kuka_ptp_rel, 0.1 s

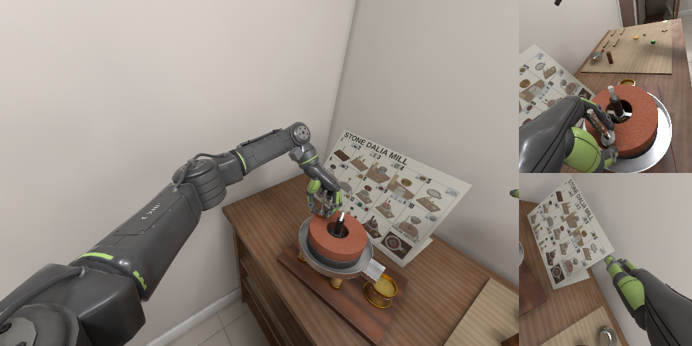R joints 80 57 -52 106 69 -92 36, 515 -280 326, -1 0 -100, 100 9 -1, 30, tips 56 104 74, 27 144 96, 4 154 102, -18 145 97, -40 123 85. L joints 81 19 -73 46 113 -86 -50, 564 87 180, -31 -4 -95, -17 99 1, 23, tips 15 -29 124, 25 -66 125, 6 -69 125, -10 -43 56, -22 -42 51. Torso joints 456. Base. Head 28 36. Camera 103 39 621, 72 38 -58, 47 -89 0

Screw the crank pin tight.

R: PTP_REL {A1 -0.01, A2 0.05, A3 0.03, A4 -0.04, A5 0.04, A6 0.03, A7 -0.06}
R: GRIP(29.6)
L: PTP_REL {A1 -0.45, A2 3.71, A3 -0.80, A4 7.04, A5 -2.51, A6 6.19, A7 10.39}
L: GRIP(25.9)
L: SET_middle({middle_x 0.0, middle_y 1.7, middle_z -0.2})
